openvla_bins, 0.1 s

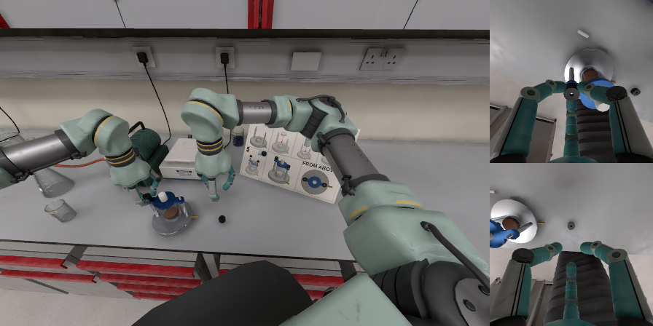R -81 79 485, -1 76 65, 87 32 -37, 34, tips 0 -25 147, 22 12 147, -22 12 147. L -315 107 522, 0 77 64, 65 -49 58, 20, tips 0 19 145, 16 -9 146, -16 -9 145. Base. Head -24 40. Camera 552, 0 -76 -65

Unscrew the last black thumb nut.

128 128 128 128 128 128 61 128 128 128 128 128 128 128 128 128 128 128 128 129 93 99 10 128 128 128 128 128 128 128 128 128 128 128 128 128 128
